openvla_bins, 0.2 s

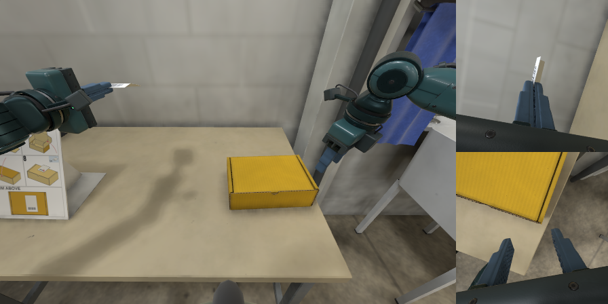R 242 24 437, -10 70 71, 82 -34 45, 52. L -283 -147 418, 22 -55 80, 2 83 56, 0. Base. Head 0 37. Camera 468, 0 -80 -60

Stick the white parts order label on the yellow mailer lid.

128 128 128 128 128 128 120 128 128 128 128 128 128 0 129 113 129 128 128
